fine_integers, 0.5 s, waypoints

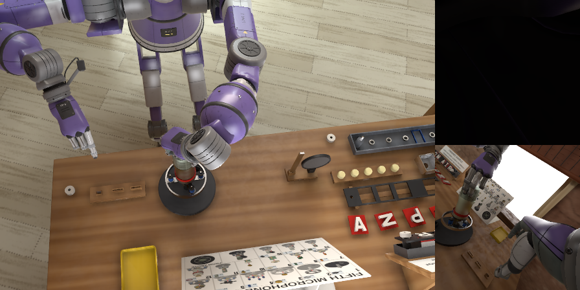R 467 -251 242, 21 7 -98, 92 32 22, 51, tips 15 2 124, 15 91 126, 6 44 74, -10 41 66. L 541 -13 248, 0 0 -100, 78 62 0, 56, tips 15 -10 124, 24 -81 126, 7 -81 126, -10 -43 55. Base. Camera 988 -22 1147, -45 10 -89, 17 99 3
46702,-25133,24218,17387,24441,2684,5062,1475,192,12444,1503,9129,12555,623,4377,7374,-986,4052,6575,54146,-1307,24813,-13634,-28294,16,5611,1533,-975,12429,2419,-8064,12561,661,-8108,12567,-1029,-4303,5531,0,0,0

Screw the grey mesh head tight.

46695,-25112,24230,17384,24441,2683,5078,1463,195,12445,1510,9174,12548,625,4378,7384,-992,4097,6548,54268,-1266,24946,487,-31460,-58,6425,1533,-749,12429,2417,-8612,12563,660,-8649,12567,-1024,-4009,6444,21,0,1
